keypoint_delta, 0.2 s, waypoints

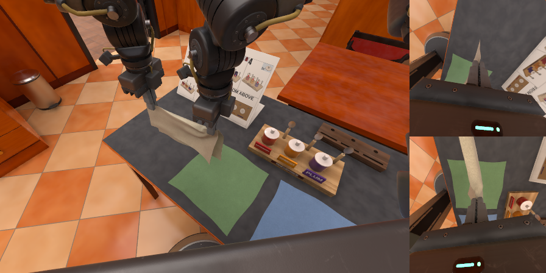R 19 344 287, 0 100 1, 44 0 90, 2. L -156 343 381, 0 100 0, 44 0 90, 2. Base. Head -7 53. Camera 584, 0 80 61, 100 0 0

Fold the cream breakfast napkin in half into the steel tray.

R505497497498500494502500503 L504498497502500503498500494 B500500500
